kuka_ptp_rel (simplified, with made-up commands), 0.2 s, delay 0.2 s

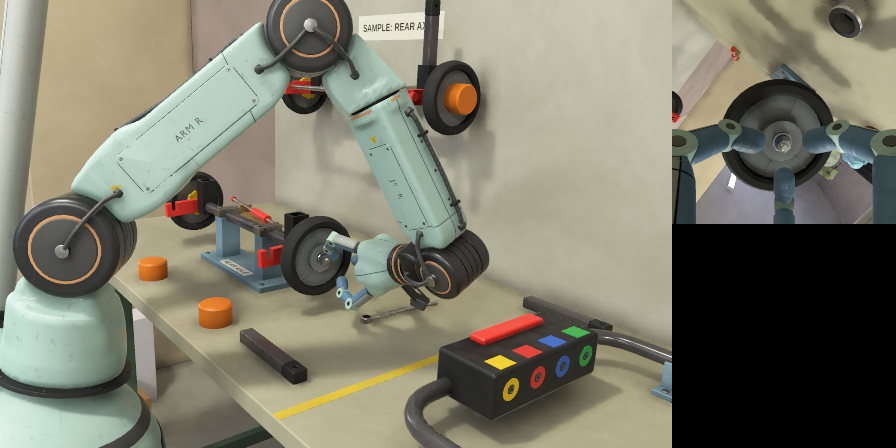R joints 30 32 111 59 92 101, 369 6 96, -1 96 -29, -99 -6 -16, 34, tips 0 -25 133, 22 13 133, -22 13 133. Torso joints 157. Base. Camera -215 -772 422, 57 78 -25, 81 -59 2

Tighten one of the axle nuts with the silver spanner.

PTP_REL {A1 -1.66, A2 -2.44, A3 -1.17, A4 -2.89, A5 -5.44, A6 -4.52}
GRIP(35.6)
